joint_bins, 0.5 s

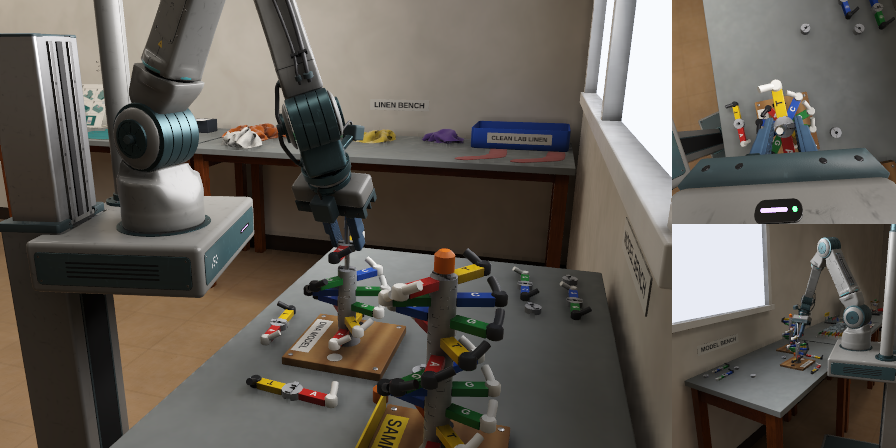R joints 20 22 -16 131 47 48 36, 404 -111 968, 17 44 -88, 94 -35 0, 28. Torso joints 564. Base. Camera 489 -999 1253, -11 95 -28, 99 11 -1

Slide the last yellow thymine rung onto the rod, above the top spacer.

133 142 133 129 142 119 111 0 128 128 128 128
